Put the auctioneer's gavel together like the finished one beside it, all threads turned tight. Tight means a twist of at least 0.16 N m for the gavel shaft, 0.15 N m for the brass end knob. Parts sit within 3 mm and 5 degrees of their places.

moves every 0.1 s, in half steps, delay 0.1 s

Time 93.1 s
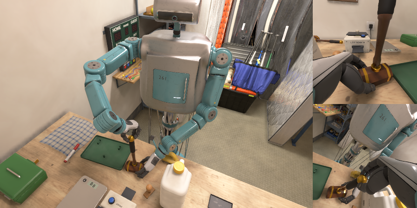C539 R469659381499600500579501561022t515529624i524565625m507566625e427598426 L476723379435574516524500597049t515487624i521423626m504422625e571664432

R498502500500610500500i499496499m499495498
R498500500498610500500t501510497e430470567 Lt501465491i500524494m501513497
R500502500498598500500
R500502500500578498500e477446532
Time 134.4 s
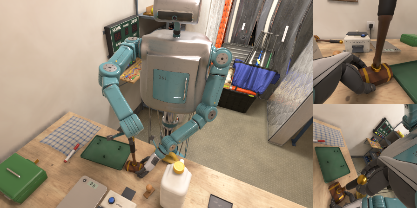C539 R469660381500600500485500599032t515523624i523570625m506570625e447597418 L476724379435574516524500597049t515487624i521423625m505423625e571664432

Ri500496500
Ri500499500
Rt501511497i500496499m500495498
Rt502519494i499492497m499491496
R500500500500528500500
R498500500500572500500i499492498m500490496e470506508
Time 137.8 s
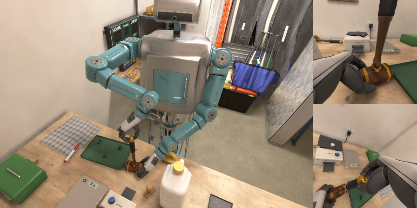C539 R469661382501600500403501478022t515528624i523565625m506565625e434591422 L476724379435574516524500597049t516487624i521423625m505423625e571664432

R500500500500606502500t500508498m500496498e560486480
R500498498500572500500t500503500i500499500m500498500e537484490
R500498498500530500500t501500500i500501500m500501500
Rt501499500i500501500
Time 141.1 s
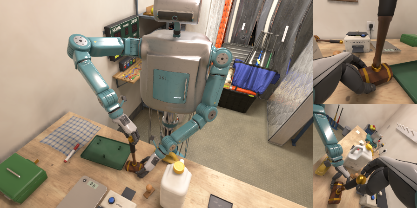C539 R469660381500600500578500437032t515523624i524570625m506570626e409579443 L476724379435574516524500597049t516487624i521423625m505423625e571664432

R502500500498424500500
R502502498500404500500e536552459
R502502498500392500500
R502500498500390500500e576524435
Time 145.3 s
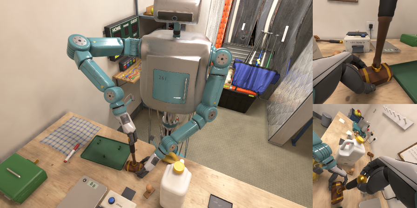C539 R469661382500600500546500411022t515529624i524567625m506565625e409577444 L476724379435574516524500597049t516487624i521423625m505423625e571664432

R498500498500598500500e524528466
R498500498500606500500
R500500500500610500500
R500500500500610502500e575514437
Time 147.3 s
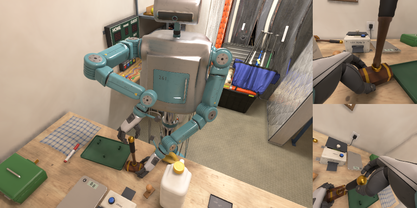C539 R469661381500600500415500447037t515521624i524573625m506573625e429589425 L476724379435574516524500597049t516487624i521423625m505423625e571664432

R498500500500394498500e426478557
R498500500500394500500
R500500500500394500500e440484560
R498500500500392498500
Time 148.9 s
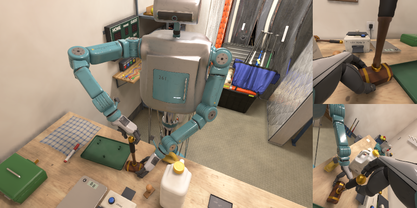C539 R469660381499600500592501461037t515521624i523573625m506573625e407592444 L476724379435574516524500597049t516487624i521423625m505423625e571664432

R502498498498446498500
hold
R500500500500498502500
hold
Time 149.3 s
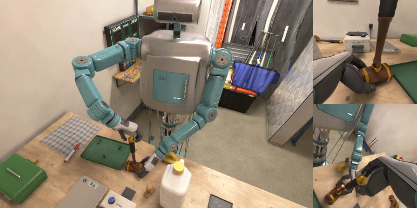C539 R469661381501600500600499500037t515521624i523573625m506573625e411599439 L476724379435574516524500597049t516487624i521423625m505423625e571665432

hold
hold
R500502502
Rt500502500i500497500m500497500
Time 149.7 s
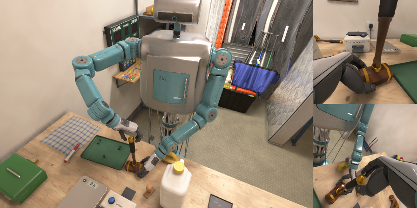C539 R469660381500600500600500500037t515521624i523573625m506573625e412599438 L476724379435574516524500597049t516487624i521423625m505423625e571665432

Rt500508500i500492500m500492500
Rt500502500i500499500m500499500
Rt501513497i500494498m500495498
Rt500502500i500496500m500496500
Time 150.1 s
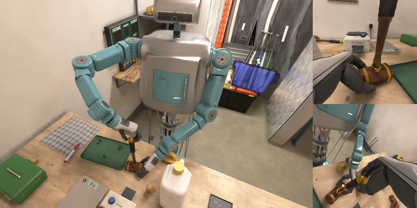C539 R469661381500600500600500500028t515525624i523568625m506568625e412599438 L476724379435574516524500597049t516487624i521423625m505423625e571665432

Rt499499501m500496501
Rt500503500i500499500m500499500
Rt501518495i499494498m500494497
Rt503530488i498489495m500489494
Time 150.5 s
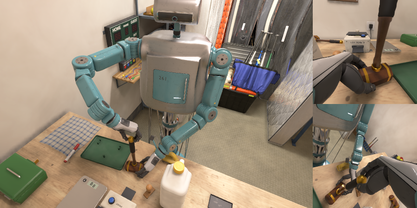C539 R469661381500600500600500500024t516527624i524567625m506566625e412599438 L476724379435574516524500597049t516487624i521423625m505423625e571665432

Rt503530488i498487495m500488494
R500500500500506500500t503530488i498484495m499485494
R500500500500534500500
R500500500500564500500e471474530
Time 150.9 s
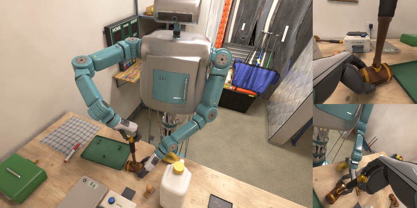C539 R469661381500600500600500495020t515530623i524566625m506566624e411599439 L476724379435574516524500597049t516487624i521423625m505423625e571665432

R498500500500576500500i498486496
R498500500500578500500t504523492i498489497m501489496
R500500500500572500500t504519494i498491498m501491497
R500500502500564500500t504521493i497489497m501490496
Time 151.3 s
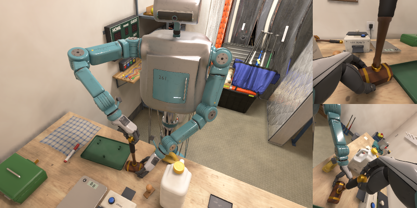C539 R469661381499600500582500443020t514530624i525566625m505565625e406592445 L476724379435574516524500597049t516487624i521423625m505423625e571664432

R500500502502562498500t504518494i498491497m500491497e492500508
R500502500502568498500t504516495m500492497e492532508 Le498498502
R498500500500574500500t504516495i498492498
R498500498498580502500t504518494i498491498m500491497
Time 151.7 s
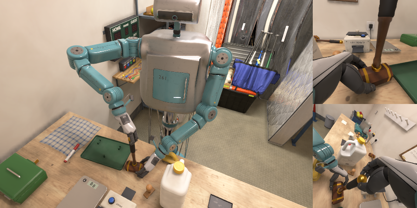C539 R469661382500600501547501412020t514530624i525566625m506565625e404590448 L476724379435574516524500597049t515487624i521423625m505423625e571664432

R499500496498578502500t505521493i497489497m500489496
R498500498498550500500t505524491i497487496m500488495
Rt506524491
hold
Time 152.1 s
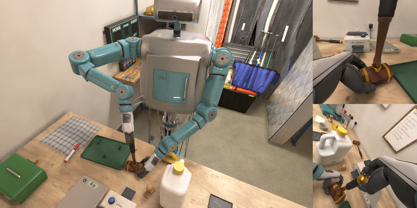C539 R469661382500600499505499400020t513530623i524566625m506566625e406595444 L476724379435574516524500597049t515487624i521423625m505422625e571664432

hold
Rt504512497i499494499m500494498
Rt500499500i500499500m500499500
Ri500501500m500501500
Rt500499500i499502500m500502500
Rt500499500i499502500m500503500
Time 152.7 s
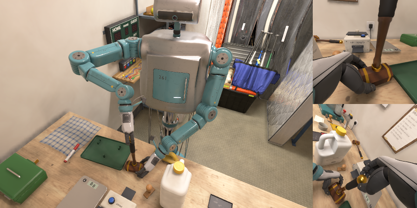C539 R469661382500600499505499400023t513528624i525567625m506566625e407595444 L476724379435574516524500597049t515487624i521423625m505423625e571664432

Rt500498500i500502500m500503500
Rt501493500i500506500m500505500
Rt502493500i500505500
Ri499503500
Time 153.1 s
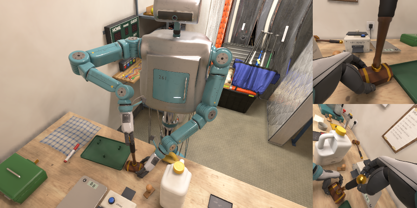C539 R469661382500600500505500400030t513525624i525570625m506570625e407595444 L476724379435574516524500597049t515487624i521423625m505423625e571664432

Rt501498500
R500500500502478500500
R500500500502440500500
R500500500500420500500e486464517
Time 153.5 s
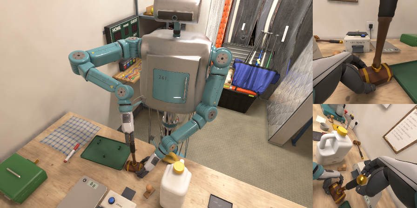C539 R469661382500600500511500401038t515520624i524573625m506573625e406595445 L476724379435574516524500597049t515487624i521423625m505423625e571664432

R500500500500424498500
R499500496500434498500
R499500496498450500500
R498498498498474500500
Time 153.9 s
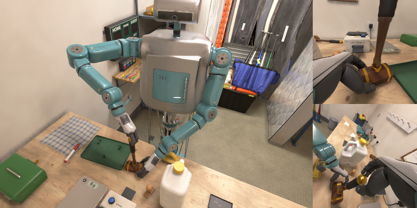C539 R469661382500600501561501421038t515520624i524573625m506573625e405588447 L476724379435574516524500597049t515487624i521423625m505423625e571664432

R500500500
hold
hold
R502500502
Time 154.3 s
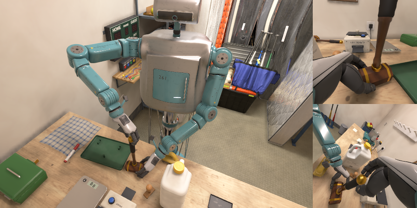C539 R469661381500600500570500429038t515520624i524573625m506573625e405588447 L476724379435574516524500597049t515487624i521423625m505423625e571664432

Rt500502500i500497500m500498500 Lm499513497
R502500502t500508500i500491500m500492500
Rt500503500i500497500m500498500
Rt501509499i500496499m500496499
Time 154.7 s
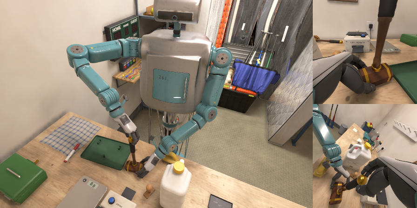C539 R469661382500600500570500429032t515523624i524570626m506570625e405588447 L476724379435574516524500597049t515487624i521423625m505423625e571664432

Rt502519495i499491497m500492497
Rt503530489i498485495m500485494
R500500498500504500500t503529489i498485495m499485494
R500500500502526500500i498484495e498508502
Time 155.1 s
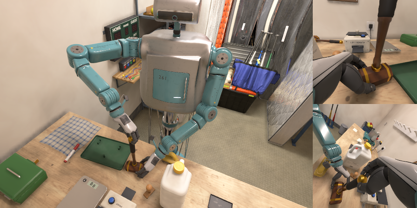C539 R469661382500600500570500429022t516529623i524567625m506567624e405588447 L476724379435574516524500597049t515487624i521423625m504423625e571664432

R500500502502550500500
R500500500500564500500
R500500498500566500500t507528489
R498500498498566500500
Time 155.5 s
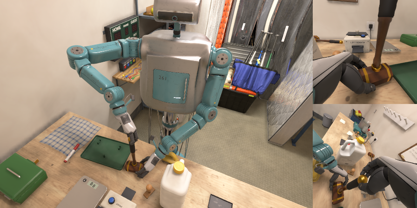C539 R469661382500600501551501414020t512531623i524565624m505566624e404591447 L476723379435574516524500597049t515487624i521423625m504422625e571664432

R498498500498562500500t510527490i497487496
R498498500500540500500
R498498498500516500500t511526490i497488496m500487495
Rt512525490
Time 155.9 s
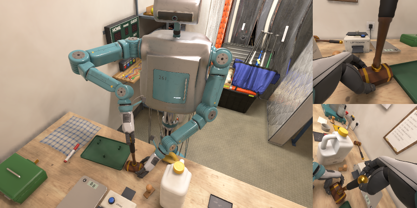C539 R469661382500600500506500400019t510531623i524564625m505566624e407594444 L476723379435574516524500597049t515487624i521423625m504422626e571664432

Rt512524491i498489496
Rt509518494i498492497m500490496
Rt503506499i499497499m500497499
Rt499500500i500501500m500501500
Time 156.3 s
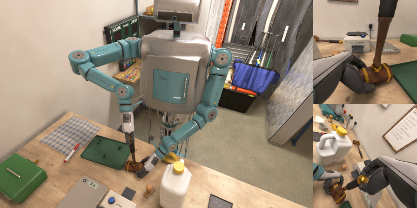C539 R469661382501600500505500400020t511530623i524565624m506566624e407594444 L476723379435574516524500597049t515487624i521423625m504422626e571664432

Rt499499500
Rt500499500i500501500m500502500
R500500500t500498500i500502500m500502500
Rt501493500i500506500m500506500
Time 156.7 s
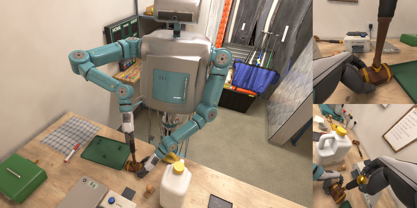C539 R469661382500600500505500400024t510528623i524567625m506568625e407594444 L476724379435574516524500597049t515487624i521423625m504422626e571664432

Rt503488500i500510500m500508500
Rt504491500i500507500m500506500
Rt504495501
R500500500t502498501i500502501m500502501 Lt501473495i500518496m500510498
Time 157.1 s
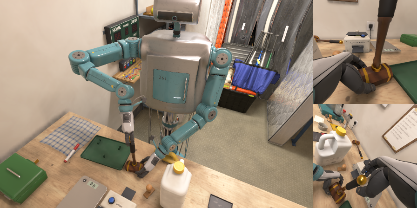C539 R469660382500600500505500400043t513518624i524576625m506576625e407594444 L476723379435574516524500597049t515487624i521423625m504422626e571664432

R500494500t501496501i500504501m500505501 Lt500491499i500506499m500503499
R500486500m500504500 Lt500501500i500499500m500499500
R500476502t501497500 Lt500501500
R495466503 Lt500501500i500498500m500498500
